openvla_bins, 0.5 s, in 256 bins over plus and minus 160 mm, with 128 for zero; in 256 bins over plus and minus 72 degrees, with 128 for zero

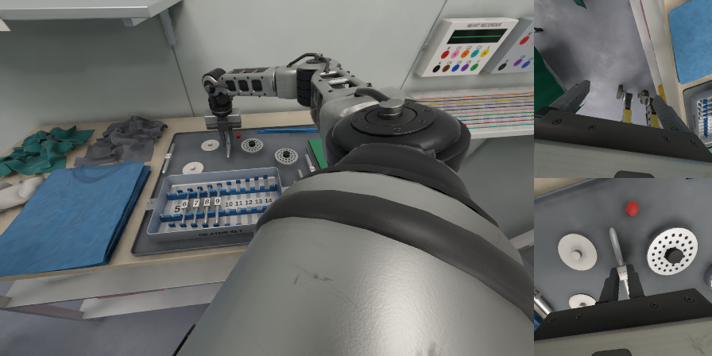R -141 -128 683, 0 67 74, 99 -8 7, 15. L -518 195 106, 0 67 74, 50 -64 58, 110. Base. Head -60 48. Camera 465, 0 -67 -74

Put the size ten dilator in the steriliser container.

136 156 64 128 128 128 31 128 128 128 128 128 128 255 128 128 128 128 128
